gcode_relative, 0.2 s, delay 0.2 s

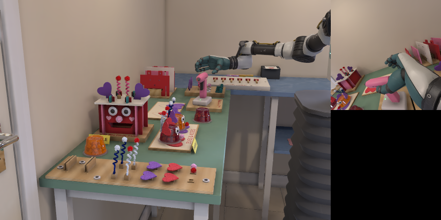R 497 -539 182, 44 84 -33, 89 -36 29, 76, tips 15 1 124, 21 91 126, 4 92 125, -12 92 121, -28 94 107. Base. Camera 345 1119 434, 20 -94 -27, -98 -20 0

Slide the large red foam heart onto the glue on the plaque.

G91 G1 X0.4 Y30.9 Z9.6 A-12.0 B0.3 C5.7 S75.9
